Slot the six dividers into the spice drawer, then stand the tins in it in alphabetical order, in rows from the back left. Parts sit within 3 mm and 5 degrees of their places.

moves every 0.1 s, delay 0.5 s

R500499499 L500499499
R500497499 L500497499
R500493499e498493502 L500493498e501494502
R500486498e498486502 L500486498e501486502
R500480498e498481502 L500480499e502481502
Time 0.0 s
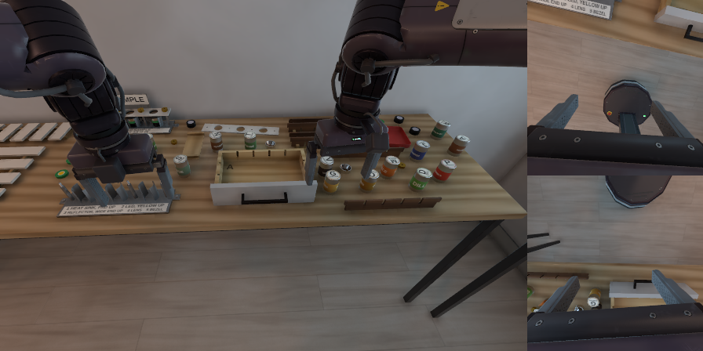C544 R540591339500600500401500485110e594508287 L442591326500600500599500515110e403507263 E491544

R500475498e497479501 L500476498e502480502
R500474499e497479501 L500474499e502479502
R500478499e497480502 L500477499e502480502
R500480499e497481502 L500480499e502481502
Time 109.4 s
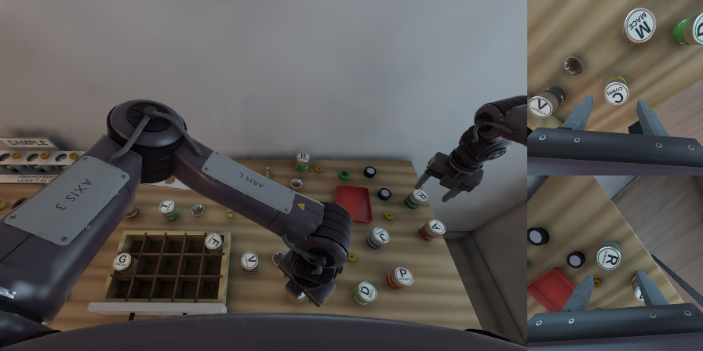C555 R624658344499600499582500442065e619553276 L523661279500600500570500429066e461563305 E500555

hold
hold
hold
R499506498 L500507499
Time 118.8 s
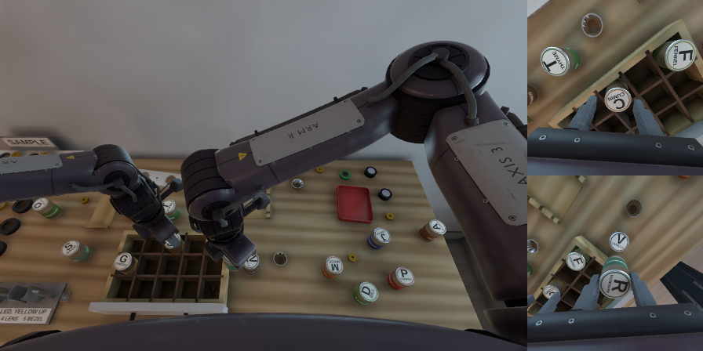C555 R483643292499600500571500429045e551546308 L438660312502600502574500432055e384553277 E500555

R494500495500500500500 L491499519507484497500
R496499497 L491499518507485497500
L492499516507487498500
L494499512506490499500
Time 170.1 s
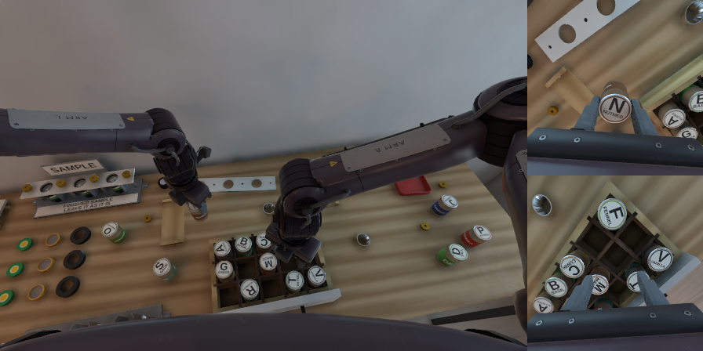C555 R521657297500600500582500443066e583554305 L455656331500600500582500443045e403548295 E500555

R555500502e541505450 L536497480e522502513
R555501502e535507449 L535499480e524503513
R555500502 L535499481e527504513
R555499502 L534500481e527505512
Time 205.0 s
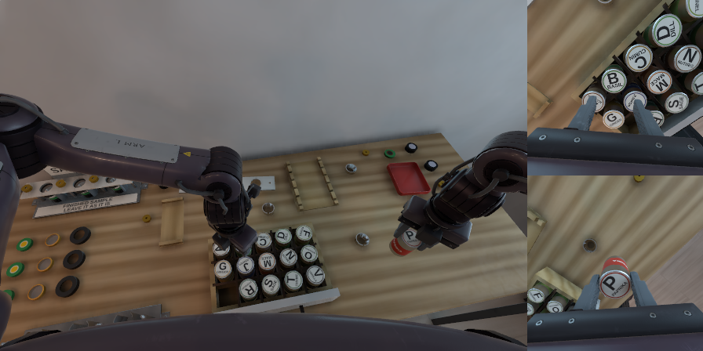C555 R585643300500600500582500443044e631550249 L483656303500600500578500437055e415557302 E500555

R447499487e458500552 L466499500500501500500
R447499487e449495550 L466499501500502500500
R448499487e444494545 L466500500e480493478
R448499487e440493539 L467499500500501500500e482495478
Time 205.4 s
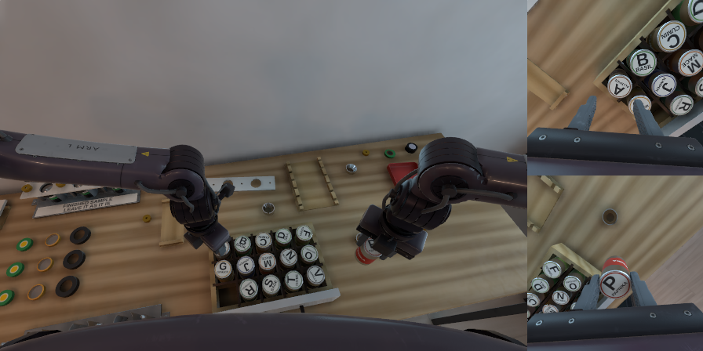C555 R561643295500600500582500443044e625549268 L468656304500600500576500435055e402555295 E500555

R447499487e436492532 L468499500500502500500e482497477
R448499487e437498523 L467500500
R448499487e439497516 L467499501500501501500
R449499487e437493509 L468499500500501501500
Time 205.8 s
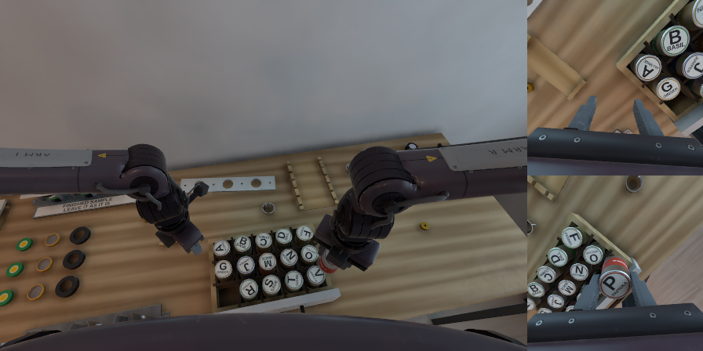C555 R538642290500600500582500443044e606547292 L453656304500600500574500433055e390552284 E500555

R449500488e442498504 L471499500500501500500
R450502487e446507499 L474499500500502500500
R456506488 L478499500
R463510491 L482499500
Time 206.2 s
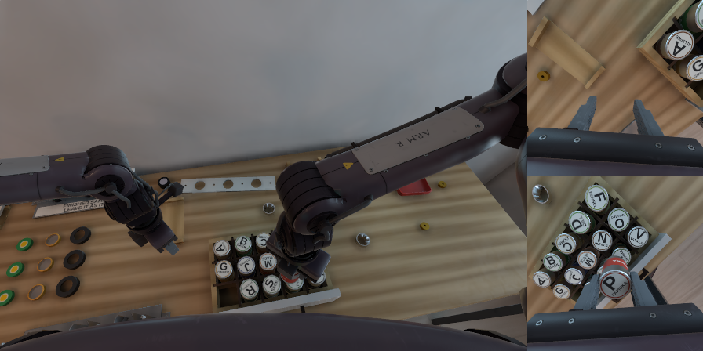C555 R518643285500600500582500443044e578545306 L440656305501600500573500431055e382551273 E500555

R475513494 L486499500
R487514496 L490499500
R495509498 L496499499
L500499499500501500500
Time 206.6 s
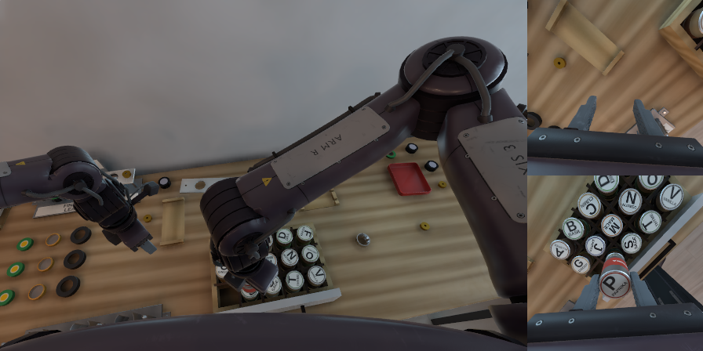C555 R492644280501600500582499443044e552545309 L425657306500600500571500430055e377550263 E500555

R502499499
hold
hold
hold
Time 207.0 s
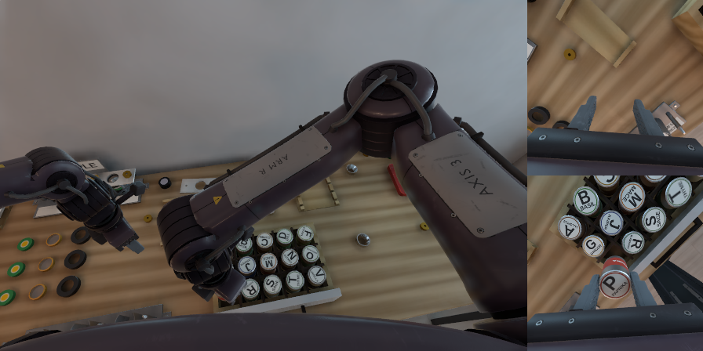C555 R480650277500600500582500443044e540551307 L418657306500600500571500429055e376550258 E500555

R502499499 L502499499
L503499499
hold
R502500499
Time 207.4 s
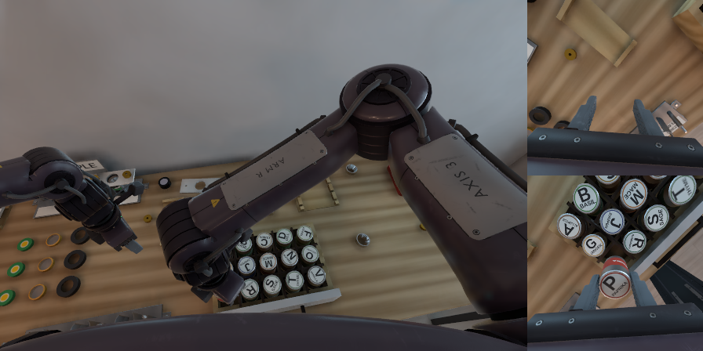C555 R479650277500600500582500443044e539551306 L417657306500600500570500429055e375550258 E500555

hold
hold
R501507499
R502516499
R502529499
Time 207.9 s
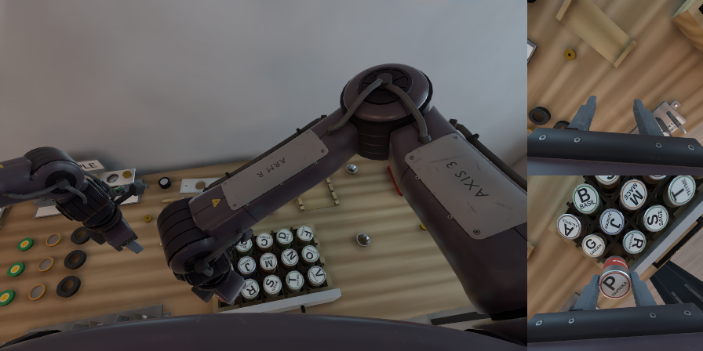C555 R479650277500600500582500443044e539551307 L418657306500600500570500429055e375551258 E500555

R501538499
R501535499e499530496
R501526499e501526496
R501515499e501517497
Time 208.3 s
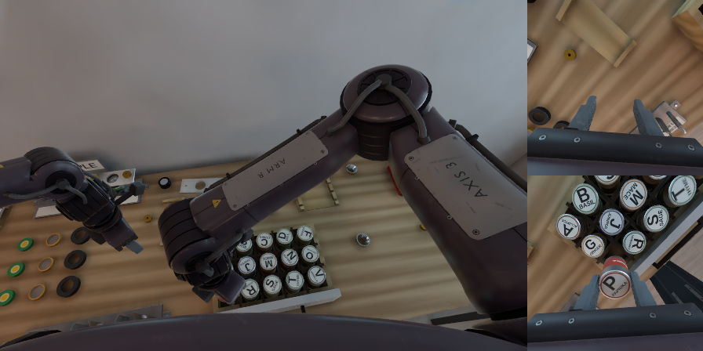C555 R479652277500600500582500443044e539552307 L418657306500600500570500429055e375550258 E500555

R501508499501500500511e501511498
hold
R501500499500500500500
hold
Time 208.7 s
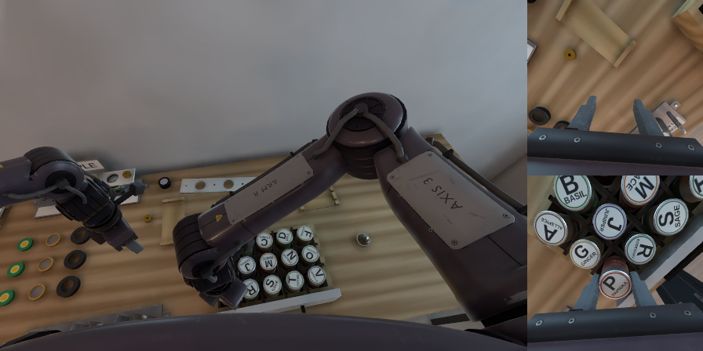C555 R480666277500600500582500443044e538562305 L418657306500600500570500429055e375550258 E500555

hold
hold
R501487499
R503474499500500500511
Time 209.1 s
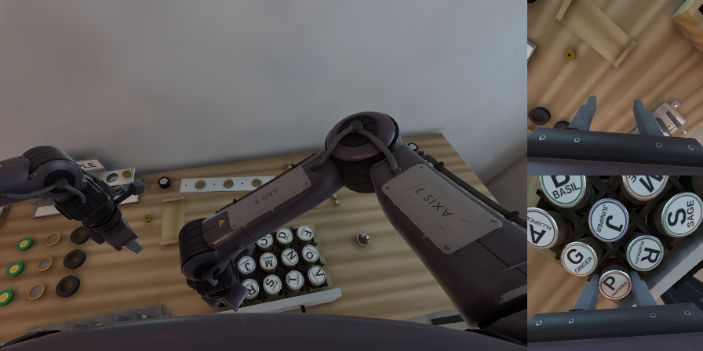C555 R480671277500600500582500443044e539567304 L418656306500600500570500429055e375550258 E500555

R514469502
R528470505
R540479508
R548490509
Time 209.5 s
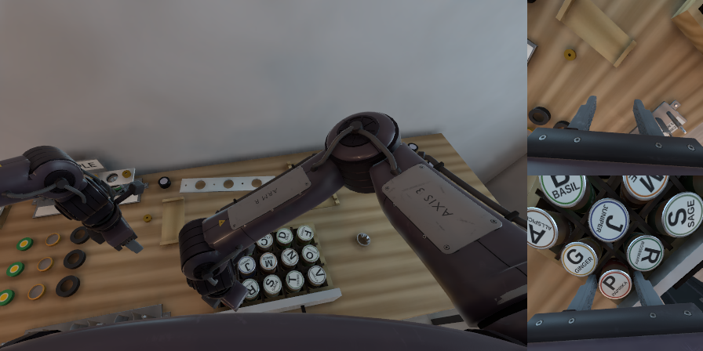C555 R480670277500600500582500443055e539567304 L418656306500600500570500429055e375550258 E500555

R551497510
R552499511e550487498
R551499510
R550499510
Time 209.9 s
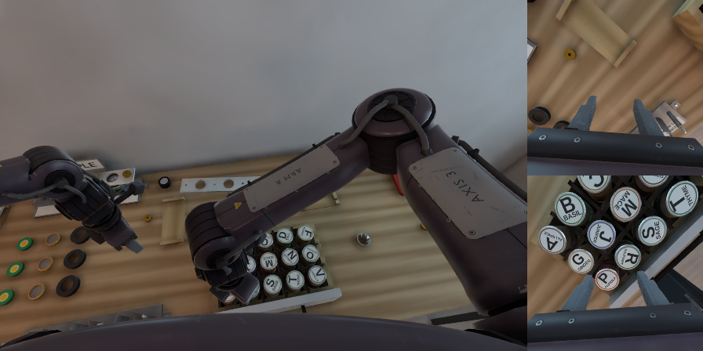C555 R488657279500600500582500443066e547560307 L418656306501600500570499429055e376550258 E500555

R551500510
R551500510
R552499510e551486473
R551497511e552492467
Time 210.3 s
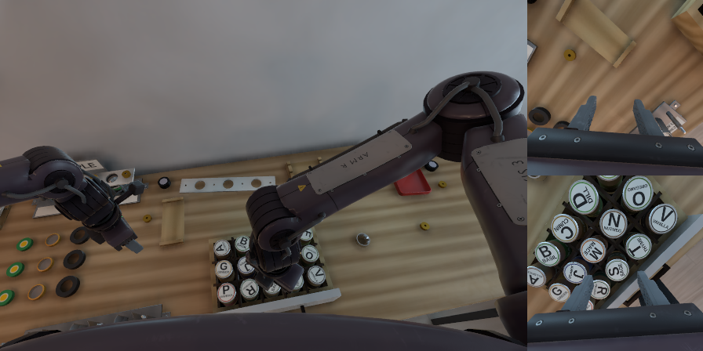C555 R510656284500600500582500443066e568555308 L418656306500600500570500429055e375550258 E500555

R549493510e553500458
R549489509500500500500e551504452
R544485508e540500452
R537483507e528494460
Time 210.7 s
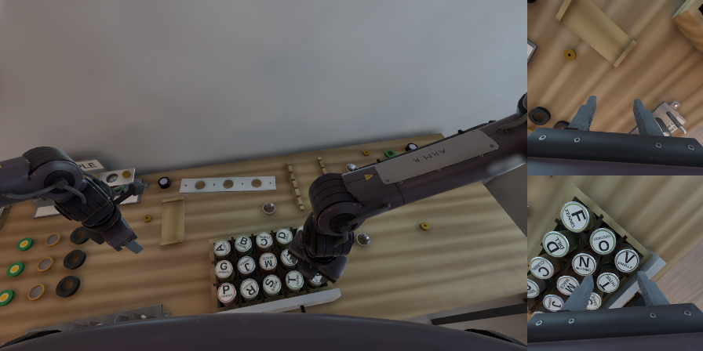C555 R533656289500600500582500443066e593550301 L417656306500600500570500429055e375550257 E500555

R528485506
R519489504
R510493502
hold
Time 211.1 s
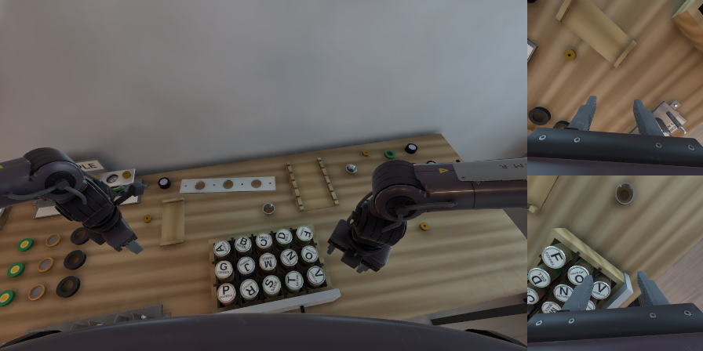C555 R554652293500600500582500443066e616548282 L417657306500600500570500429055e374550258 E500555

hold
hold
hold
R500500499
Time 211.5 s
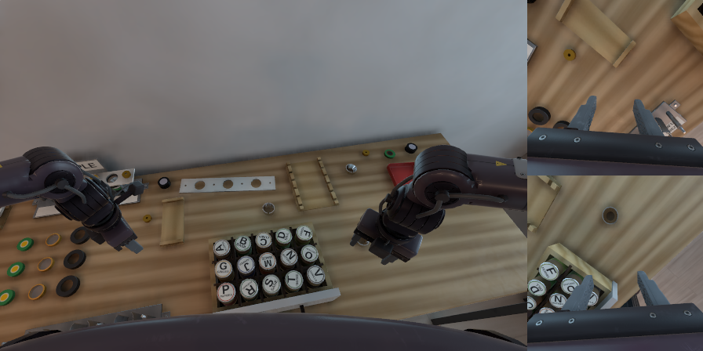C555 R565647296500600500582500443066e625547268 L417657306500600500570500429055e374550258 E500555

hold
hold
hold
hold
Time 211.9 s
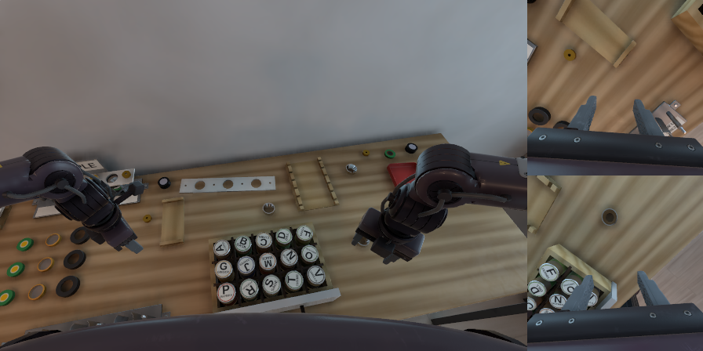C555 R565646296500600500582500443066e626547267 L417657306500600500570500429055e374550258 E500555

hold
hold
hold
hold
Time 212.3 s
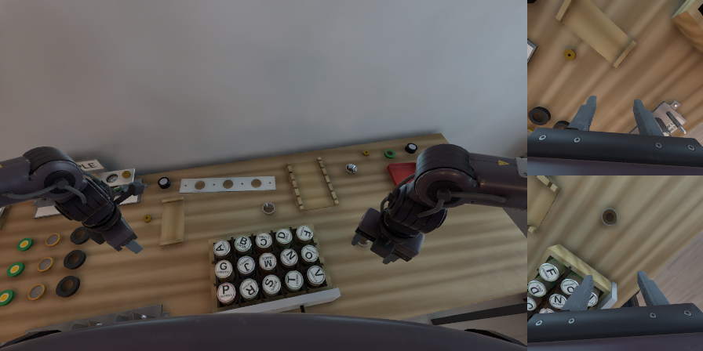C555 R565647296500600500582500443066e626547267 L417657306500600500570500429055e374550258 E500555

hold
hold
hold
hold
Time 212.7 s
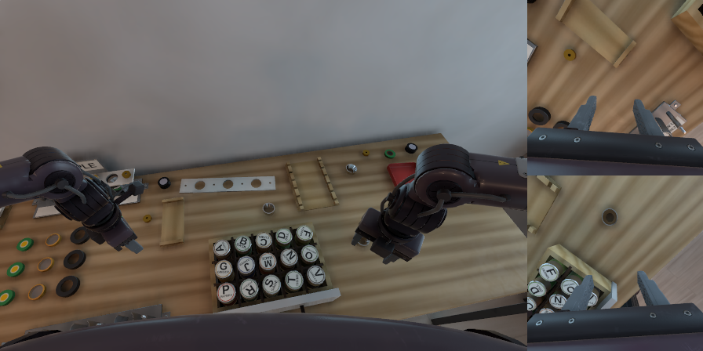C555 R565647296500600500582500443066e626547267 L417657306500600500570500429055e374550258 E500555

done
